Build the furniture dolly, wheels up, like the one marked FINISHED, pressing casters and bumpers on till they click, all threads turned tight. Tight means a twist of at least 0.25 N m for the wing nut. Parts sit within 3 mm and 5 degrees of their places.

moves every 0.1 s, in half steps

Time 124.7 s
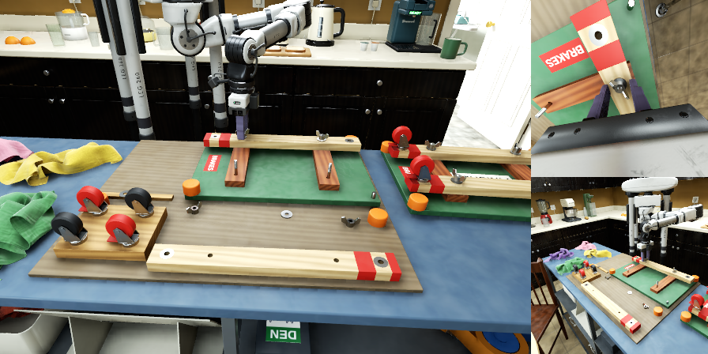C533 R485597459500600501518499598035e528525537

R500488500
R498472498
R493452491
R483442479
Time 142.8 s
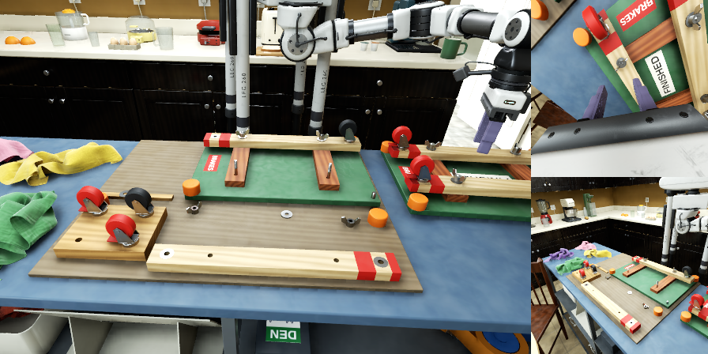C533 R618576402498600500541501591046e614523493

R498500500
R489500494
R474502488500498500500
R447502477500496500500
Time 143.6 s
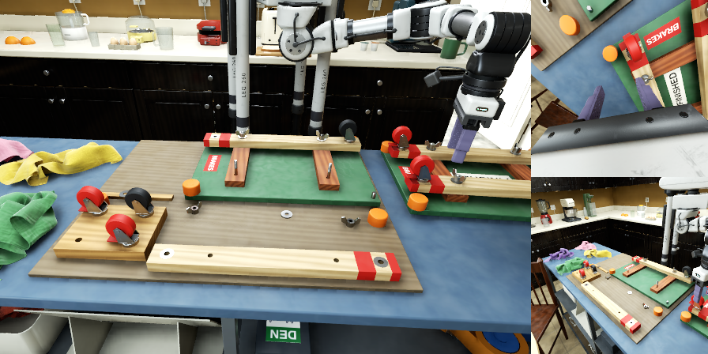C533 R597576393498600500535501594063e611522483

R402504457500490498500
R402506457500492498500
R402506457500494500500
R401504459500492502500
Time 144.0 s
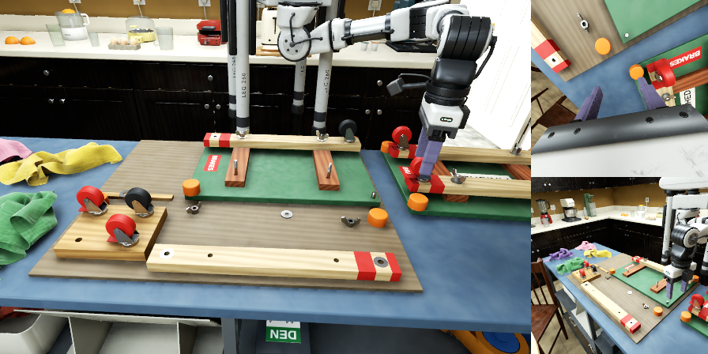C533 R576577384499600500529500596063e606521470

R403504460500490502500
R404504458500490500500
R402506457498492500500
R399506459498492500500
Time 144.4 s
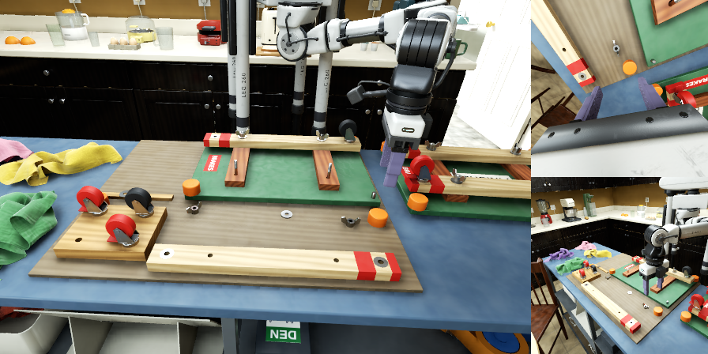C533 R555578375499600500522500597063e597520457

R401504459500492500500
R402504457500492500500
R402504457500492500500
R401504459500492500500
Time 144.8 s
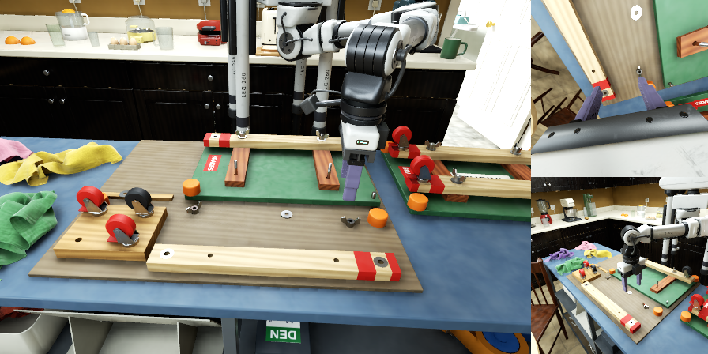C533 R534579367499600500516500599063e584521443

R401504459498490500500
R401506459498492500500
R403506460500492500500
R405508460500492500500
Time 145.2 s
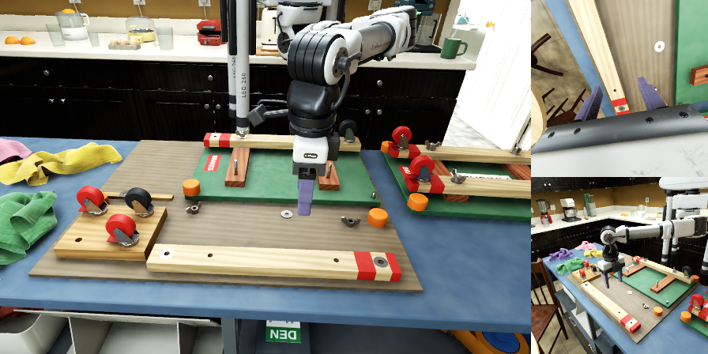C533 R513580358500600501510499600063e567523432

R409516461498492500500
R430536470498494500500
R453560480
R478578488
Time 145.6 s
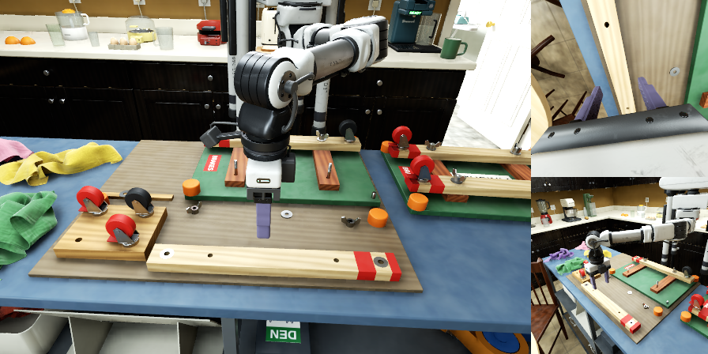C533 R498588352500600501506499600063e552528425

R493582495
R500566500
R502540502
R502516500
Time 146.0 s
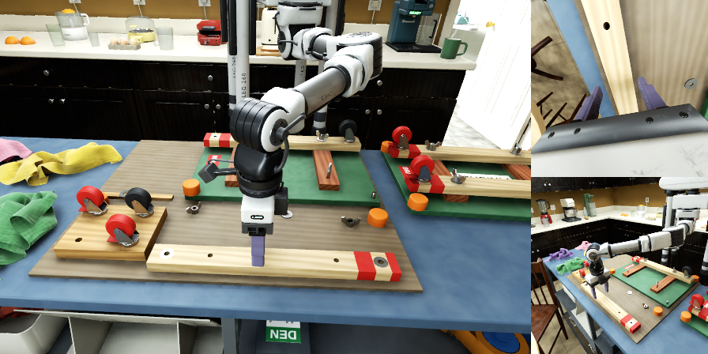C533 R497602351500600500506500600063e551534424

hold
R500500500
hold
R500500500
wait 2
R500508502500498500500
R500518502
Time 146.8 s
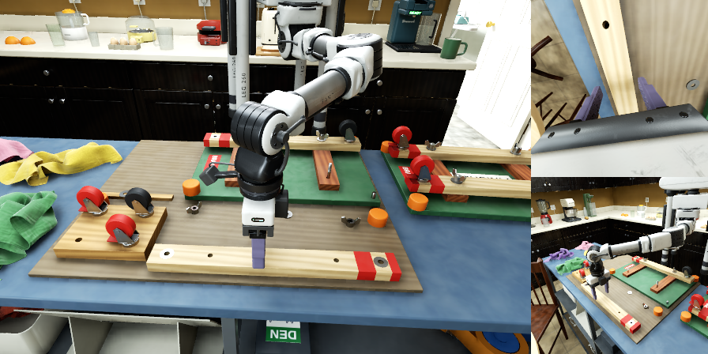C533 R497603351500600500505500600063e551535424

R500532500
R498540500
R498536500
R500524500
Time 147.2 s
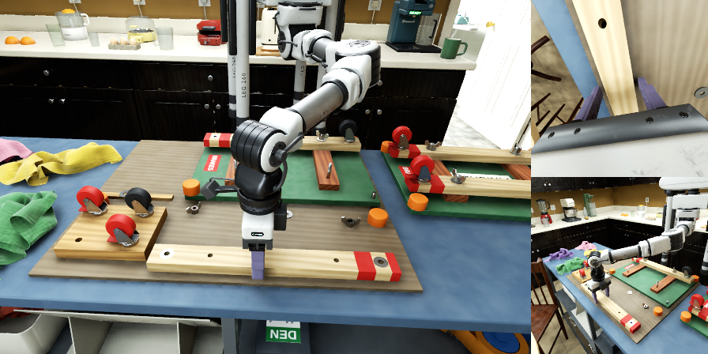C533 R497610351500600500505500600063e551539424

R502512500
hold
hold
R500500500500500500460
R500500500500500500460
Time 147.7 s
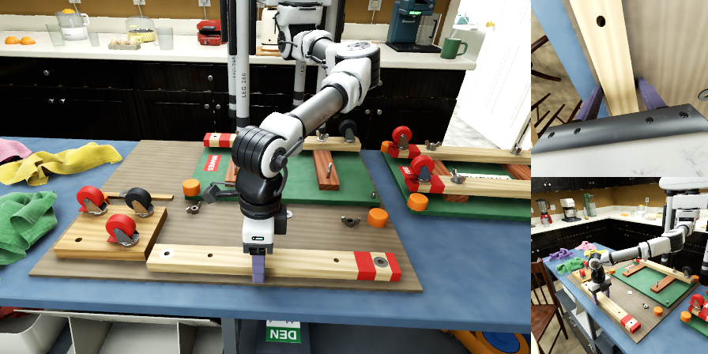C533 R497612351500600500505500600063e551539424

R500500500500500500460
R500500500500500500460
R500500500500500500460
R500500500500500500490
R500500500500500500490
R500500500500500500490
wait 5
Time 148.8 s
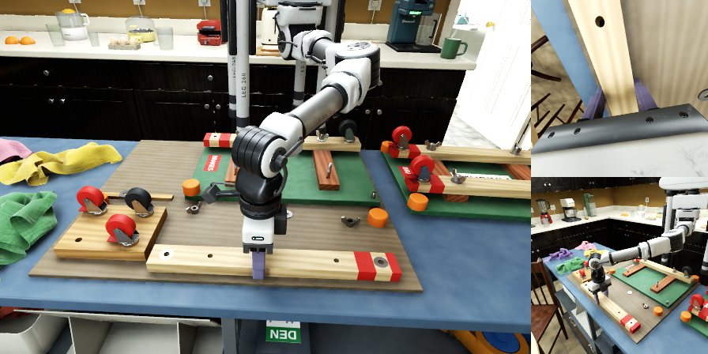C533 R497612351500600500505500600048e551539424

R500486500
R500468500
R500436500
R500410500500498500500
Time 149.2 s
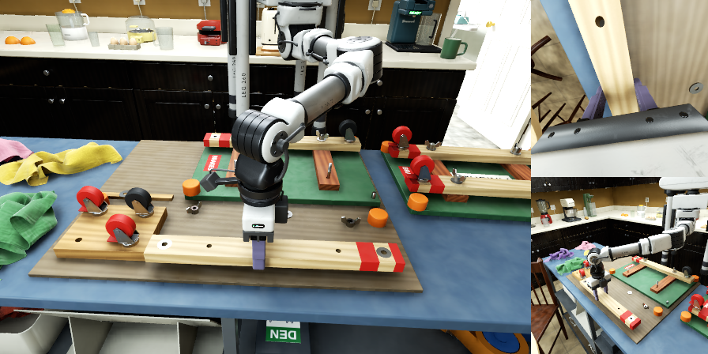C533 R497603351499600500505500600048e551536424

R501400506500490500500
R504410513500480500500
R508438528500460500500
R513468543500442500500
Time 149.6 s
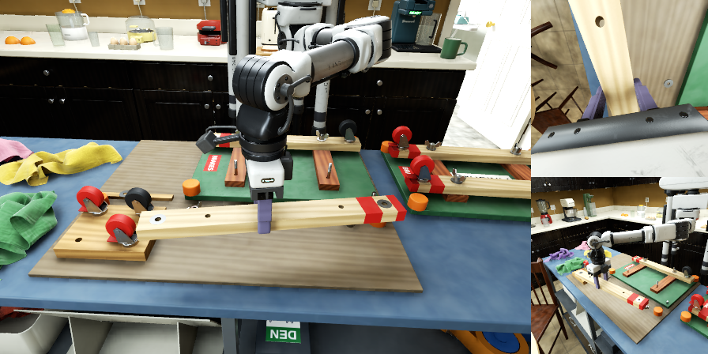C533 R498587356499600500482500598048e555526426

R516488551500430500500
R518494554502426498500
R517496556502424498500
R517496556502424500500
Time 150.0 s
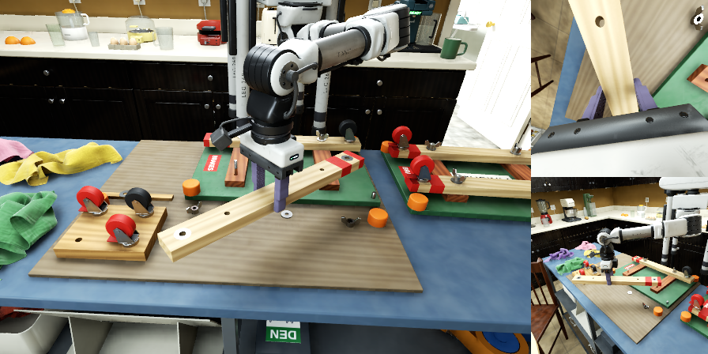C533 R502586367500600500433499574048e565522431

R519498556500424500500
R521498556500424500500
R519498556502424500500e534466530
R517498556504424501500
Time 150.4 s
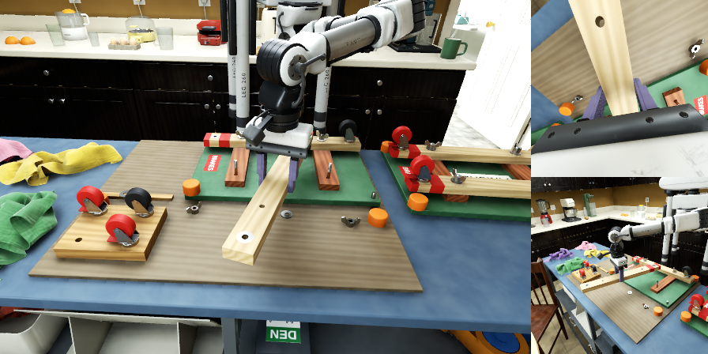C533 R506586379499600501403499526048e574516437

R517498556502424500500
R517498556502424500500e538496529
R519496556502422498500e538500529
R517498556502422498500e536506526
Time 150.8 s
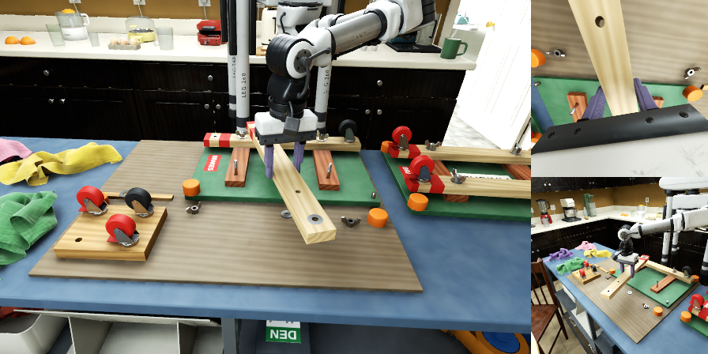C533 R510586391499600501405499468048e581512444

R517496556502424500500e536504528
R517498556504424503500e533496532
R517498556502424500500e535504532
R517498556502424498500e533504532
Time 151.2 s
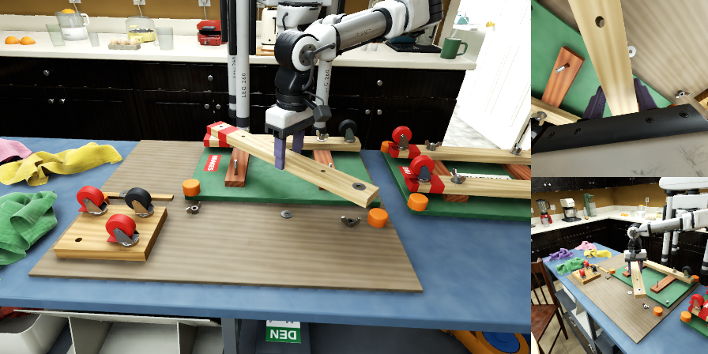C533 R513586403498600501437500422048e589512451

R517496556502424500500e529492535
R518498554502424500500e529496535
R515508547500434500500e530516527
R512520536500448502500e525518522
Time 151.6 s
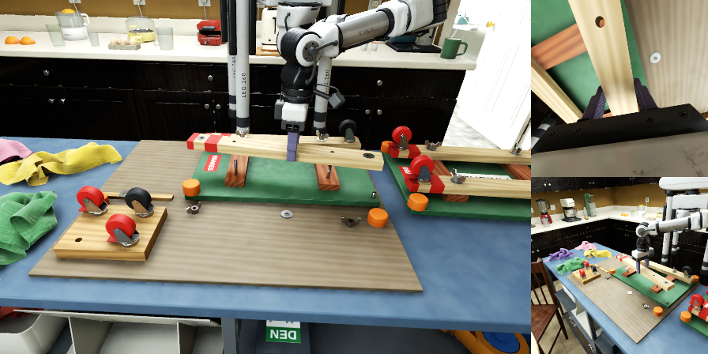C533 R517586412498600500480500402048e595513458

R506526523502468502500
R504526513504484503500
R499516506
R500506502
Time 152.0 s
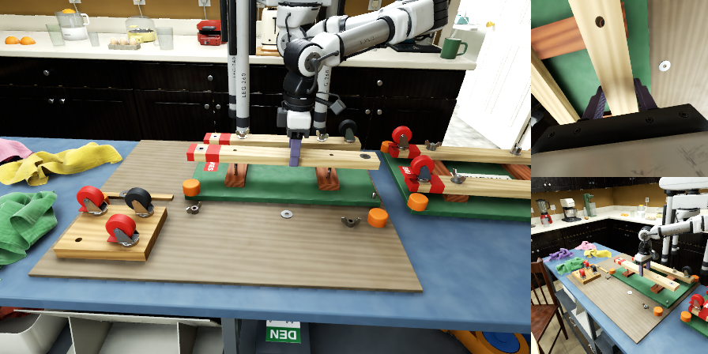C533 R517592416497600502496502400048e597515459

hold
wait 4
R500498498500500498500
R502498498501502496500
R502504498
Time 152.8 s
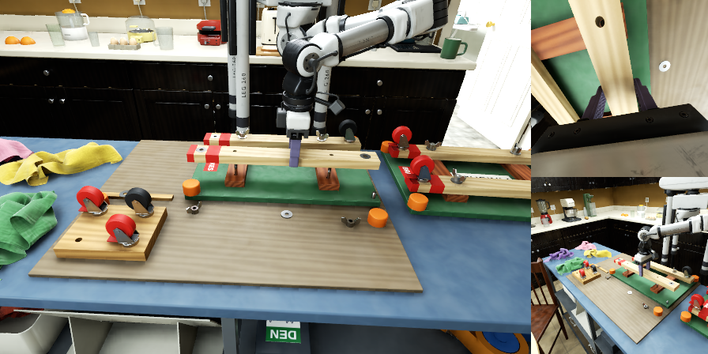C533 R518592415499600502495502400048e596515458

R502512500
R500516500
R500518500
hold
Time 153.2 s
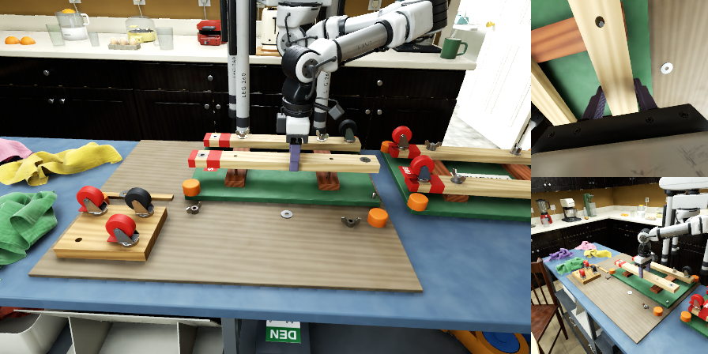C533 R518595415499600502495502400048e596516457

hold
R498498500
hold
R500502500
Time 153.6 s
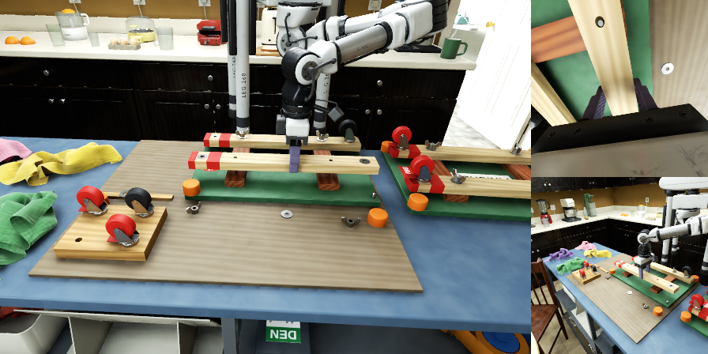C533 R518596415499600502495502400048e596516457

R500512500
R500524500
R500530500
R500530500
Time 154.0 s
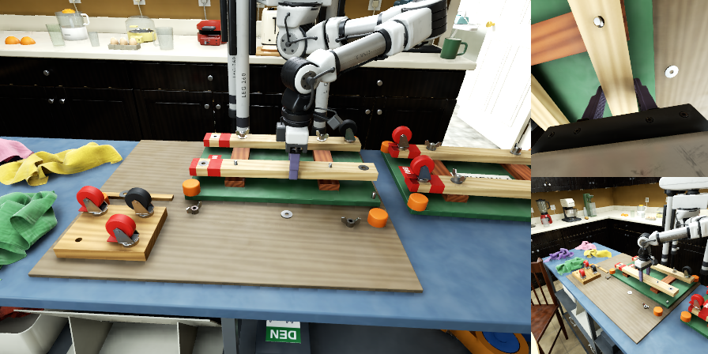C533 R518601415499600502495502400048e596519456

R500518500
hold
hold
R500502500500500498516
hold
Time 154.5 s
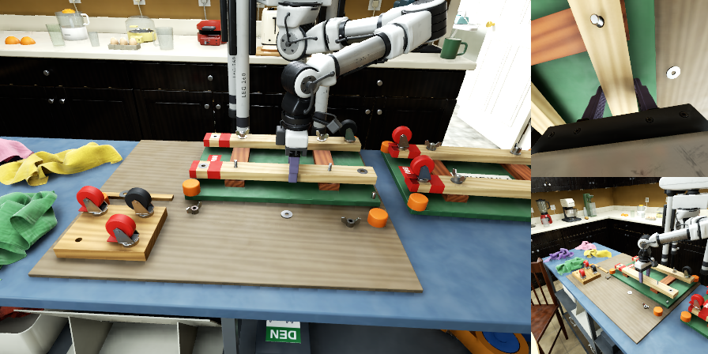C533 R518602415499600501495501400048e596520456

hold
hold
hold
hold
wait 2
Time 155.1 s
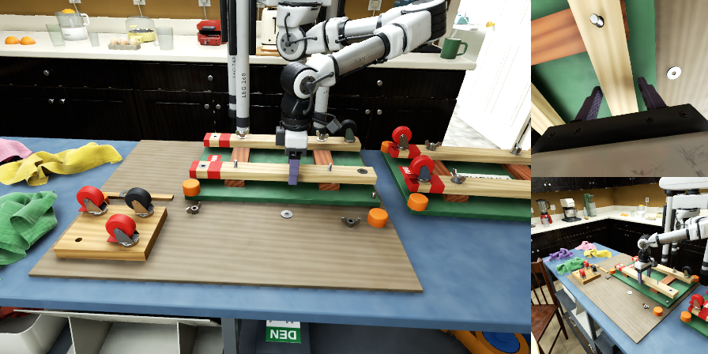C533 R518603415499600502495502400064e596520456

R500486500
R500468500
R498444500
R490428498500504500500
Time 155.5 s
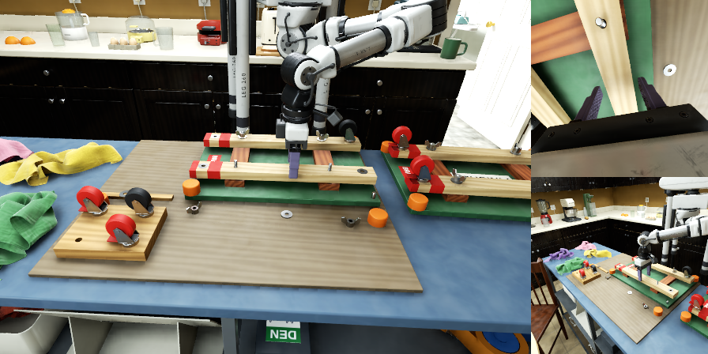C533 R518596415499600502495502400064e596516457

R466438494500512500500
R441460490500522500491
R415482486500532500500e445506438
R399494485500536500500
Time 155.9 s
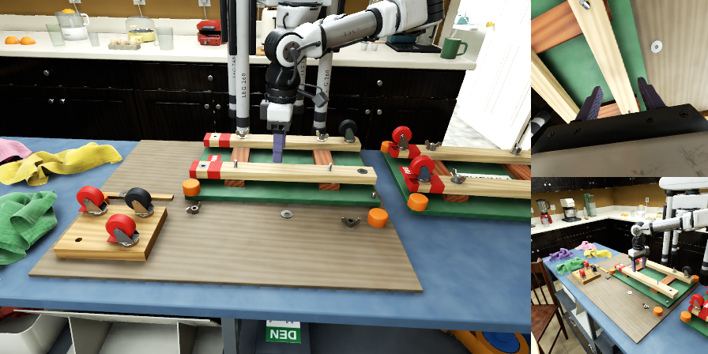C533 R506587414500600502480501402055e588513450

R391500484500538502500
R389502482500540502500
R391502482500540502500
R391502482498540500500
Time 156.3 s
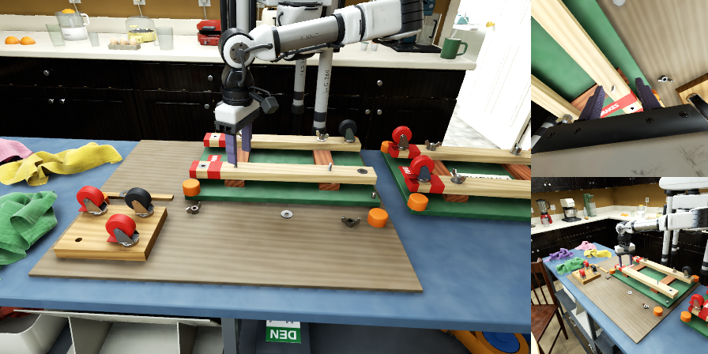C533 R483587410499600502452501412055e570516435

R391502482498540500500
R391500482500540500500
R393500482500538500500
R394500480498538500500
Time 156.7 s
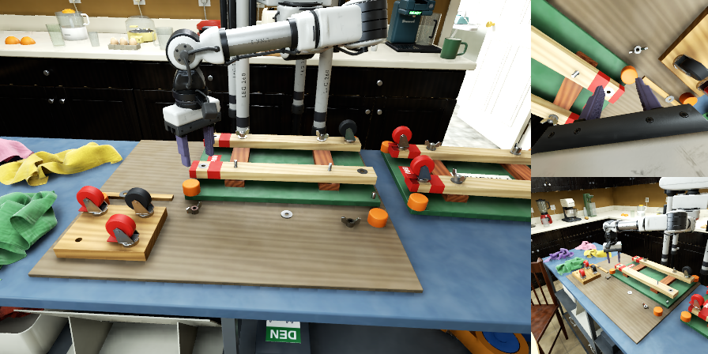C533 R460587406500600502429502430055e548519426

R391500482498540502500
R389502484498540502500
R391502482498540500500
R391500482500540500500
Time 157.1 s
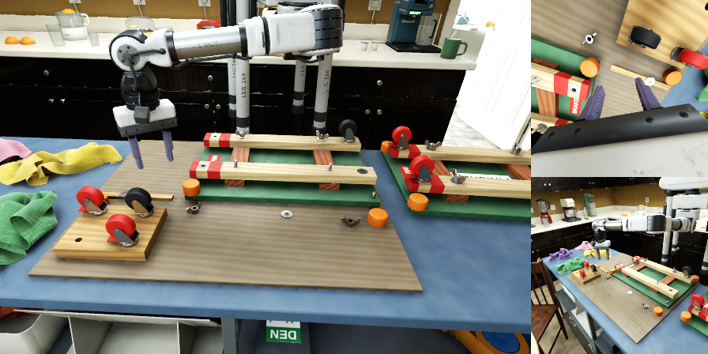C533 R437587403501600501412501453055e525522422

R391500482500538502500
R395502483498538502500
R401510484498536502500
R411522485500534500500
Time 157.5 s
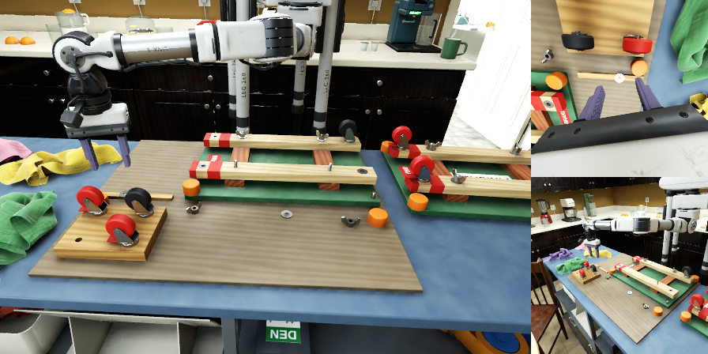C533 R415588399501600501402501480055e501527425

R437546488500524500500
R465566492498514502500
R487560494
R496538497
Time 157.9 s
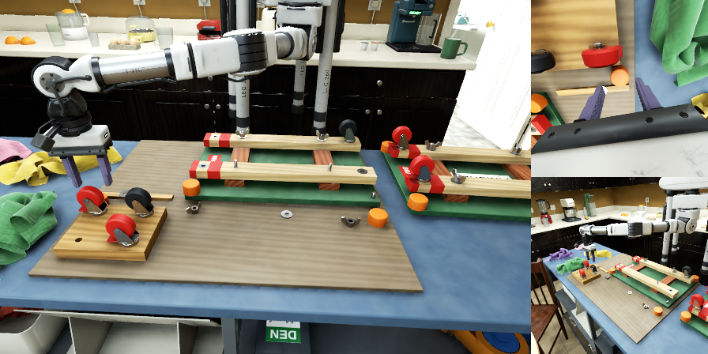C533 R405599398501600501400501492055e490534429

R500518498500500500500
R500506498
hold
hold
hold
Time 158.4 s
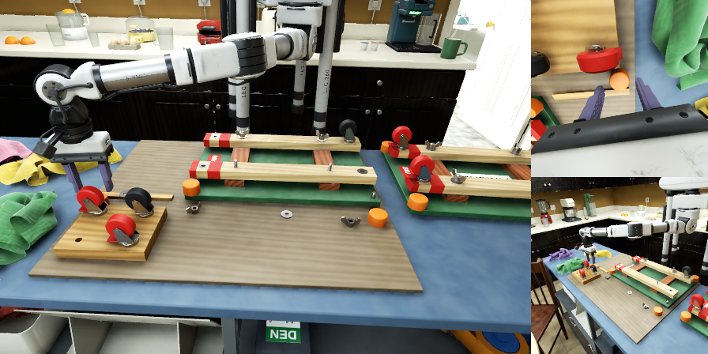C533 R405602397501600501400501492055e490536429

R500508500500500502500
R502518500
R502530500
R500538502
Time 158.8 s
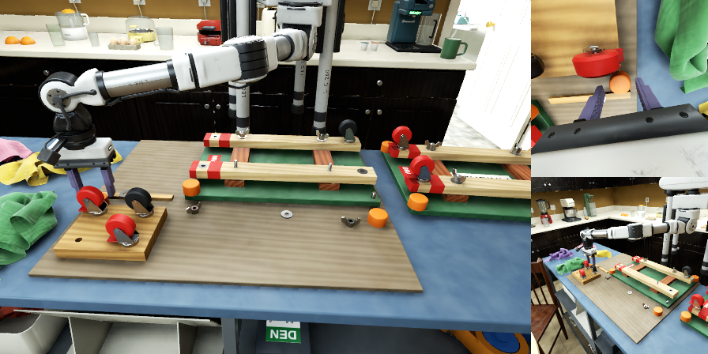C533 R406606397500600501400500492055e490537428

R500534502
R500522500
R500510500
R500504500
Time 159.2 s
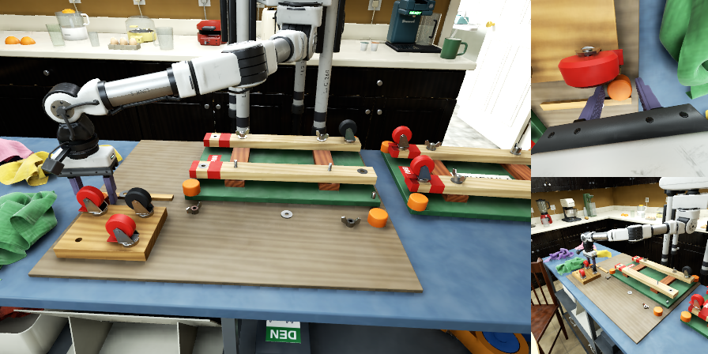C533 R405610398500600501400500492055e490540429

hold
R500500500500500500460
R500500500500500500460
R500500500500500500460
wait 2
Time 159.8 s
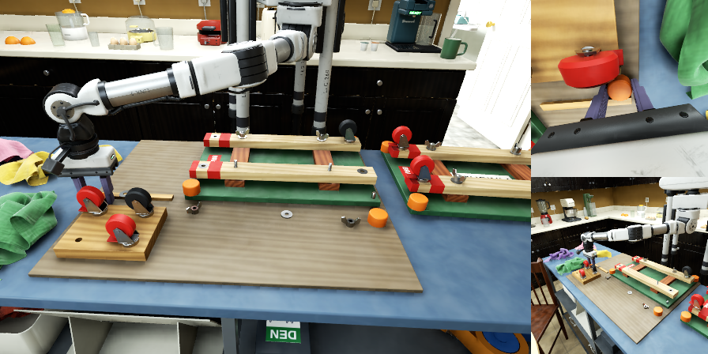C533 R405610398500600501400500492039e490540428

R500500500500500500460
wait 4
R500486500
R500468500
R500440500
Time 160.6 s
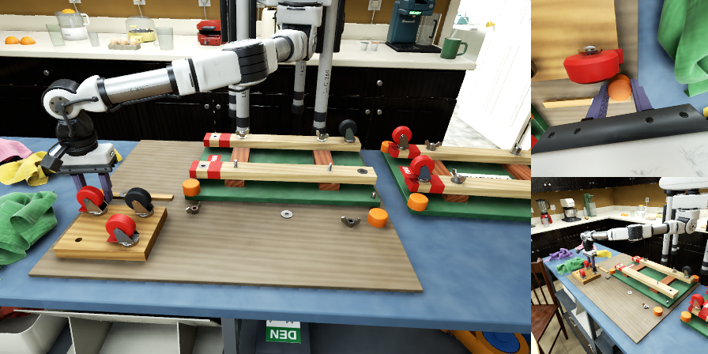C533 R405607398500600501400500492039e490538428

R500416500
R503404505
R510408514
R525430534502500500500
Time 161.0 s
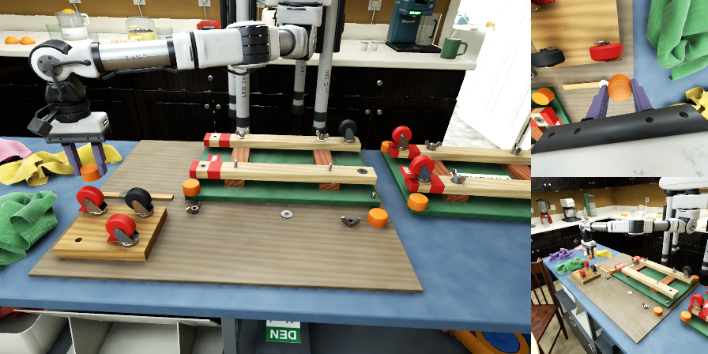C533 R406589399500600500400500493039e492529428

R542460555
R555486574e577482478
R561500585e580486481
R562506589e575486486
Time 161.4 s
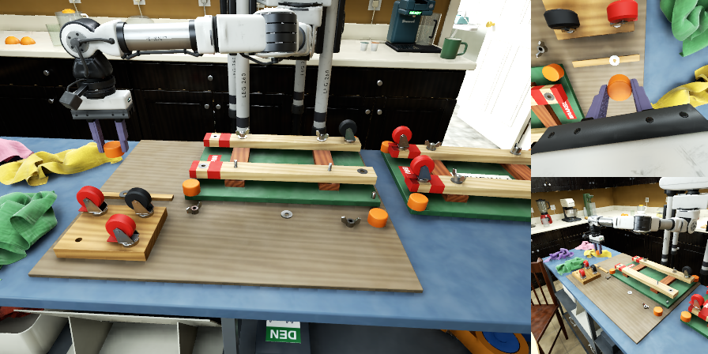C533 R417584413499600500400499493039e508523424

R564506592e571490489
R564506592
R564506592
R564506592500500500500
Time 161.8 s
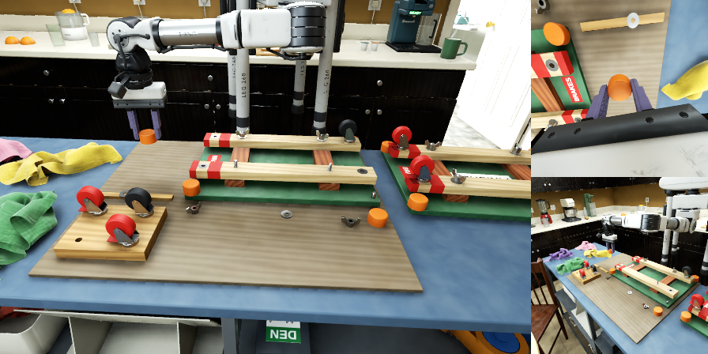C533 R430585432500600500400500492039e521521423

R564506590
R564506590
R564506592
R564506592
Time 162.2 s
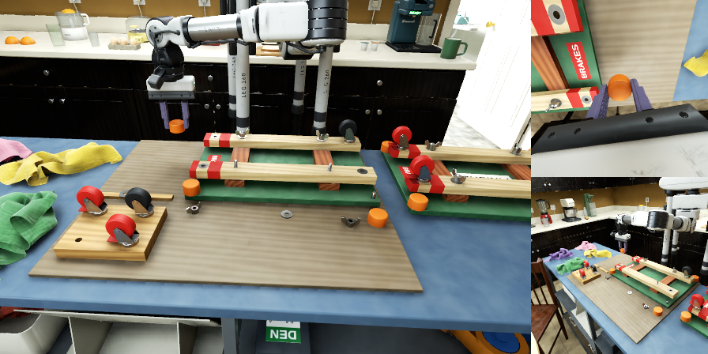C533 R444586451499600500400499492039e531517424

R564504590
R563504587
R559506583
R544512566
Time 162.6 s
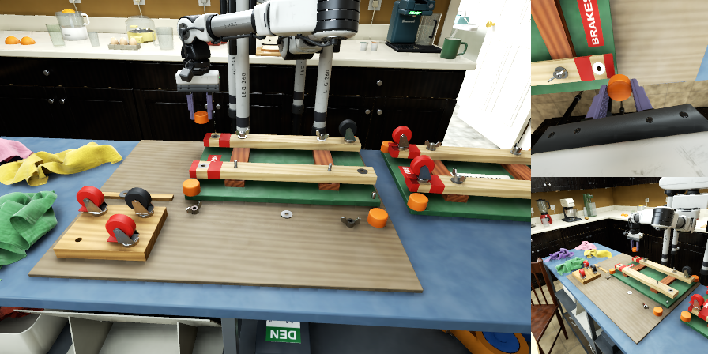C533 R458587469499600500400499492039e536514425

R529524543e499512496
R515548521
R507566507
R502558502
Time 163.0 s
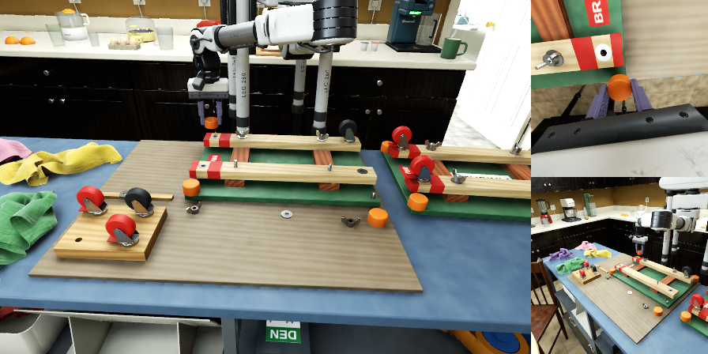C533 R462596475500600500400500492039e534518424

R500538500
R498518500
R500506500
hold
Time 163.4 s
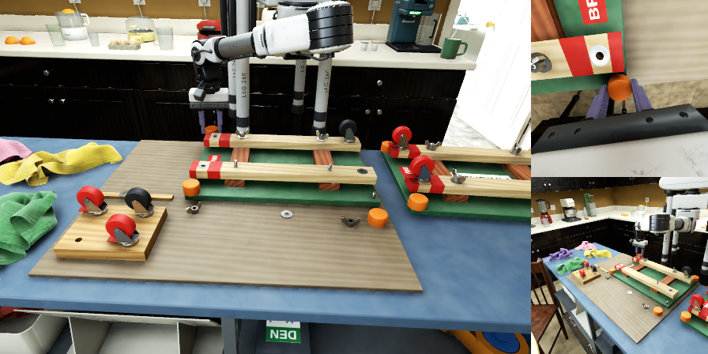C533 R462601475500600500400500492039e533520423

R500500500
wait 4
R500500500498500498500
R500504502
R500508502
